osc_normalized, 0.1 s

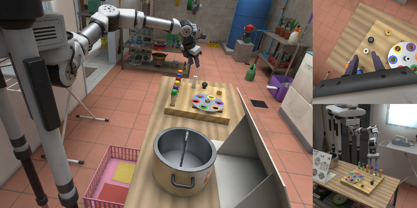R 948 -148 198, 46 -16 -87, -33 -94 0, 39. Base. Camera -50 -595 570, 70 48 -52, 60 -80 7

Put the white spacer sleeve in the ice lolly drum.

[0.019, -0.002, -0.061, -0.005, -0.008, 0.055, 0.29, 0.000, 0.000, 0.000]
